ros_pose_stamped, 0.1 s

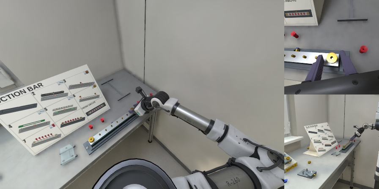R 654 -24 67, 44 52 -73, 76 -64 0, 39. Base. Head -9 46. Camera 250 -13 598, 69 -11 -72, -16 -99 0
pose: {position: {x: 0.6544, y: -0.0240, z: 0.0669}, orientation: {x: -0.843, y: -0.392, z: -0.333, w: 0.155}}
gripper: {position: 0.0392}
base: {forward: 0.0000, left: 0.0000, turn_left: 0.000}
head: {pan: -0.159, tilt: 0.799}

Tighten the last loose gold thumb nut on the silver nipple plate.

pose: {position: {x: 0.6543, y: -0.0237, z: 0.0691}, orientation: {x: -0.868, y: -0.403, z: -0.262, w: 0.123}}
base: {forward: -0.0001, left: 0.0002, turn_left: 0.000}
